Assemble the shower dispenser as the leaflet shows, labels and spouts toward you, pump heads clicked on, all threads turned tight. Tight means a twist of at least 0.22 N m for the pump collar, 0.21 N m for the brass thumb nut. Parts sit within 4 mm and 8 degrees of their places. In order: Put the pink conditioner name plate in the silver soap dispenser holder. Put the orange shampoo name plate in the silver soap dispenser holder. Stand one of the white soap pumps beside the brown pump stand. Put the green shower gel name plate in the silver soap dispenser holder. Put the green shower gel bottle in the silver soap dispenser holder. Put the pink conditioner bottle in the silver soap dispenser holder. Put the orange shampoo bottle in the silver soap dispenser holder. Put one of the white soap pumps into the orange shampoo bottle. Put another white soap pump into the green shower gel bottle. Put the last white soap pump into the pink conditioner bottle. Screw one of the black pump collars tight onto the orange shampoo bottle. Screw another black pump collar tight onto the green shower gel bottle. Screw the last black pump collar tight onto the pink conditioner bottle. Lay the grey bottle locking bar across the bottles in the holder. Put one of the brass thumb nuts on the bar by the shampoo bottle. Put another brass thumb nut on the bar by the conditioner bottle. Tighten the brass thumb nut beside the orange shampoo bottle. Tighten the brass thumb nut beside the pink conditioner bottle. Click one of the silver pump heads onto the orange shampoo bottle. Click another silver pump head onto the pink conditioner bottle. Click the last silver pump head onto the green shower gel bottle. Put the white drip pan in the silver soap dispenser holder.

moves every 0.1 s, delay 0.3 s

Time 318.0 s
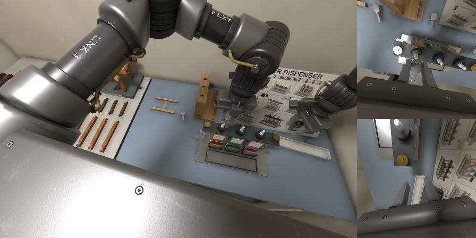C558 R614625320500600500495500600036e644533272 L547616326500600499597500477025e491525339

L500511500501500500500
L500507500
hold
hold
L500506500
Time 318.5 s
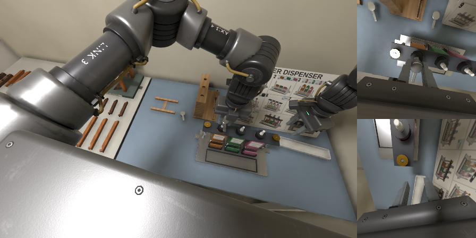C558 R614625320500600500495500600036e644533272 L547622326500600500597500477025e492530339

L500510500
L500513500
L499515500
L499514500
hold
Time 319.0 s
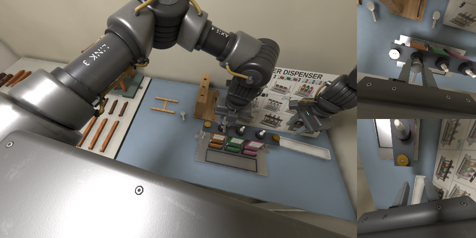C558 R614625320500600500495500600036e644533272 L548624327500600501597500477025e493531339

L499511500499500501500
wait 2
L499508500
L499505500
L500502500
L500499500
hold
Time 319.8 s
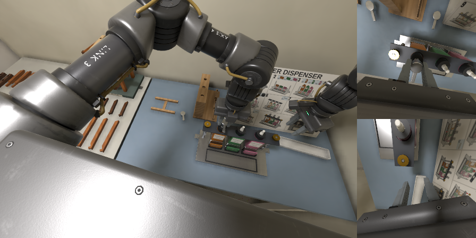C558 R614625320500600500495500600036e644533272 L548625327500600501597500477025e493532340

hold
L499499500
hold
R498500501500498500508 L499499500500500500513
R492501506500487500500
R483501512500474500500
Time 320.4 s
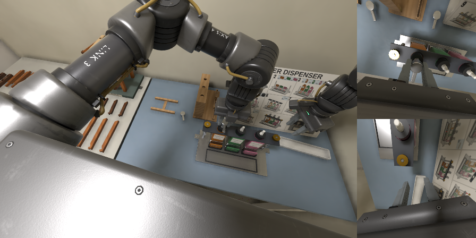C558 R614625320500600500495500600036e644533272 L547624326500600500597500477025e493532339

R475502518500462500500
R471502521500455500500 L500498500
R469503523500450500500e474493529 L500488500
R468503523500449500500 L498476501
R468502523501449500500 L487470504e484473504
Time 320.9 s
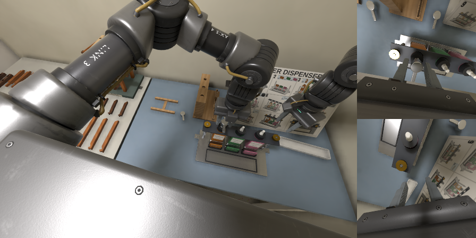C558 R607625326499600500455500590044e640533278 L547624326500600500597500477038e492532339

R468501523501449500500 L475474507e476467506
R467502524501449500500 L463487510e468478512
R468502524500449500500 L458501512e464492516
R468503524500449500500 L461508512
R468503524500449500500 L470508510
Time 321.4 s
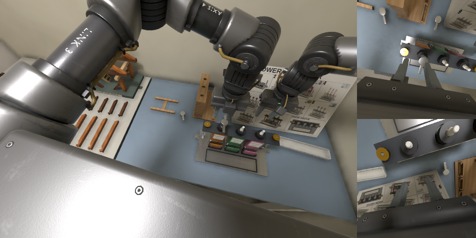C558 R590626338500600500402500519044e625529293 L541613329500600501597500477038e487521341

R469504523501449500500 L484505505
R470506522501449500500
R475515518501449500500e467509516 L500500499
R479525515500449500500e473522514
R486533511500449500500e483528510
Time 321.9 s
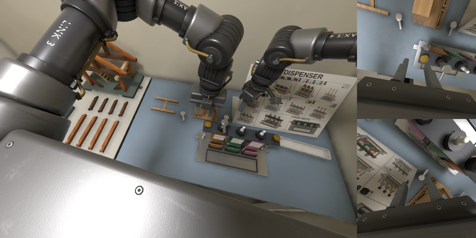C558 R574628350500600500426500433044e606528305 L526615333500600500597500477038e472520347

R491537507500449501500e489532507
R497538503500450501500
R499537500500453500500
R500531499501461500500
R500525499501472500500
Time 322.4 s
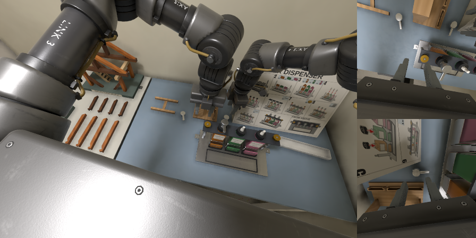C558 R566643357500600499508499400044e593538312 L526615333500600500597500477038e472520347

R500514500501485500500
hold
R500500500500499500500
hold
R500499500
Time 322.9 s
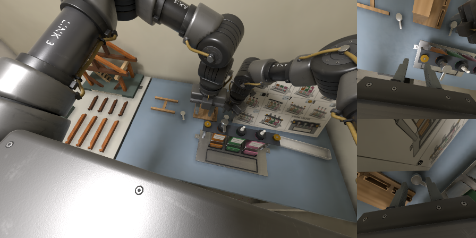C558 R566656357500600500557500418044e588546313 L526615333500600500597500477038e472520347

hold
hold
R501500500
hold
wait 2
R500509500
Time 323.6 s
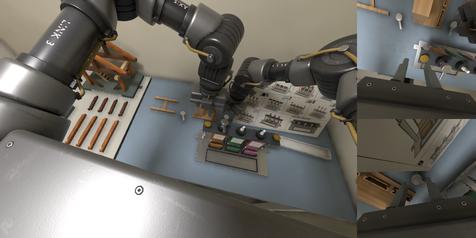C558 R566655357500600500557500418044e588546314 L526615333500600500597500477038e472520347

R500518500
R500520499
R500515500
R500508500501500500500
hold
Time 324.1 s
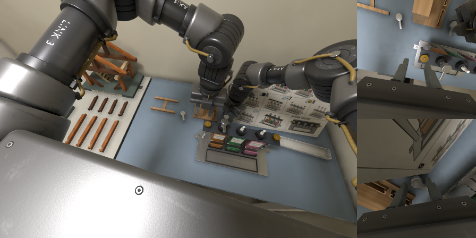C558 R566660357500600500557500418044e587549314 L526615333500600500597500477038e472520347

hold
hold
R500500500500500500460
R500500500500500500460
R500500499500500500460
R500500499500500500460
